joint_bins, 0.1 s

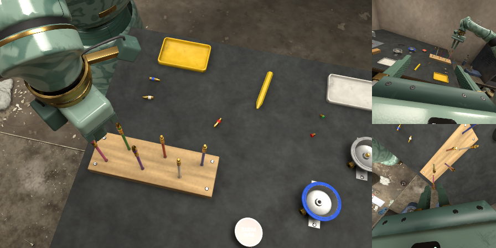R joints 153 31 -117 74 163 -118 159, 621 -231 172, 1 0 -100, 99 13 1, 18. L joints -48 72 101 141 141 -35 172, 454 259 241, 67 -74 -10, -74 -67 6, 110. Torso joints 104. Camera 861 -238 627, -32 24 -92, 60 80 0

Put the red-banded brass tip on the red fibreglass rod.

121 119 138 121 127 123 135 42 128 128 128 128 129 128 127 255 128
